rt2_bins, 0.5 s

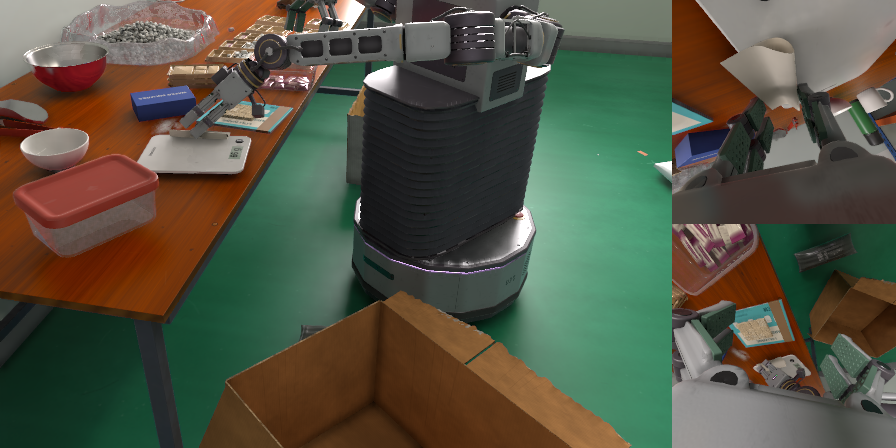R 505 -61 917, 30 0 -95, 0 100 0, 112. L 826 -47 791, 65 -40 -64, 64 75 17, 43. Camera 1419 1136 1359, -54 -64 -54, -77 64 1

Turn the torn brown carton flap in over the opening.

0 128 128 128 128 128 128 0 129 132 146 128 128 128 158
